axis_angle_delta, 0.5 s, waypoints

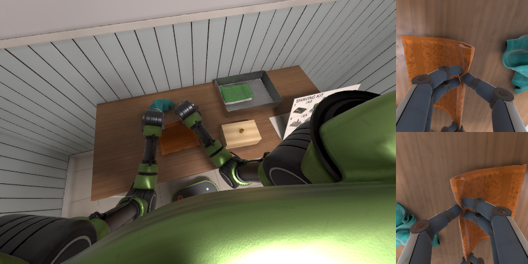R 541 -77 109, 5 0 -100, -100 0 -5, 0, tips 0 -8 142, 12 8 145, -12 8 144. L 541 68 108, 5 0 -100, 100 0 5, 0, tips 0 7 142, 12 -8 144, -12 -9 144. Base. Camera 92 -19 875, 41 -13 -90, -31 -95 0

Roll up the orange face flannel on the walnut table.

right position: 5.4 -0.1 -4.9; rotation: -0.06 1.00 -0.01 1.6; thumb: 0.0 1.4 -0.7; index: 0.0 -1.2 -0.5; middle: 0.0 -1.0 -0.4
left position: 5.5 0.0 -4.9; rotation: -0.11 0.99 0.00 1.3; thumb: 0.0 -1.3 -0.6; index: 0.0 1.1 -0.5; middle: 0.0 1.1 -0.4
base: 0.0 0.0 0.0
